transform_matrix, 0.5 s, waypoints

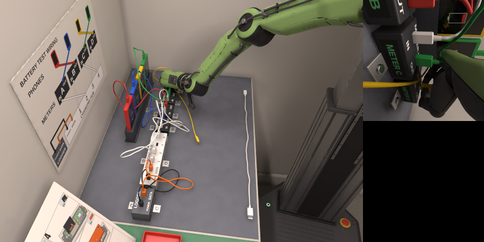R -183 -709 37, -81 -15 -57, 11 -99 11, 0, tips 14 37 105, 19 56 110, 7 45 63, -10 43 56. Base. Camera 749 -415 824, -66 -18 -73, -26 96 0
matrix: 0.575 0.107 -0.811 -0.183 -0.027 -0.988 -0.150 -0.709 -0.818 0.108 -0.565 0.037; gripper: 0.000; thumb: 0.014 0.037 0.105; index: 0.019 0.056 0.110; middle: 0.007 0.045 0.063; ring: -0.010 0.043 0.056
base: 0.000 0.000 0.000

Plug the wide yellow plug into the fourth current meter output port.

matrix: 0.573 0.108 -0.812 -0.181 -0.020 -0.989 -0.145 -0.706 -0.819 0.099 -0.565 0.035; gripper: 0.006; thumb: 0.018 0.031 0.107; index: 0.018 0.063 0.107; middle: 0.006 0.043 0.072; ring: -0.010 0.040 0.067
